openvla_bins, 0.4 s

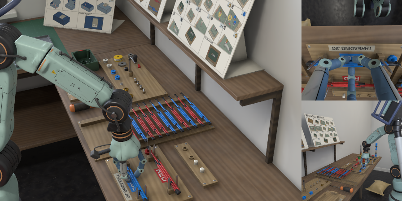R -65 229 1361, 10 85 52, 15 -53 83, 16, tips 0 -15 145, 11 3 145, -19 10 147. Base. Camera 952, -4 -85 -53

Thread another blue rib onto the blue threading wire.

128 128 128 128 128 128 59 128 120 129 138 134 129 121 132 128 128 128 128
